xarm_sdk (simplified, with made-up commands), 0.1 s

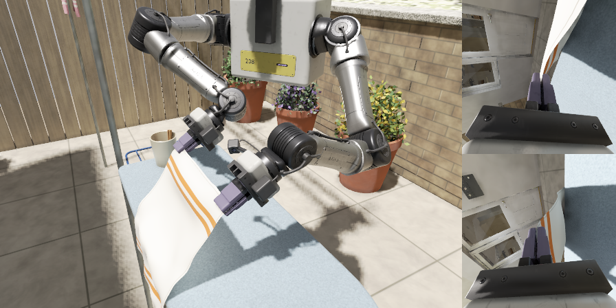R 563 -3 1062, 73 -45 -51, -43 27 -86, 2. L 700 217 1061, 73 -45 -51, -43 27 -86, 2. Base. Camera 1119 500 1444, -74 -47 -48, -53 85 -2
right.set_servo_cartesian([562.7, -3.4, 1062.2, -120.9, 0.2, -121.9])
right.set_gripper_position(15)
left.set_servo_cartesian([700.5, 217.0, 1060.8, -120.9, 0.2, -121.8])
left.set_gripper_position(16)
base.move(0.0, 0.0, 0.0)

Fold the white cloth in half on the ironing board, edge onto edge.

right.set_servo_cartesian([527.2, 20.1, 1035.8, -124.2, 0.2, -121.9])
right.set_gripper_position(0)
left.set_servo_cartesian([665.0, 240.5, 1035.4, -124.2, 0.1, -122.3])
left.set_gripper_position(0)
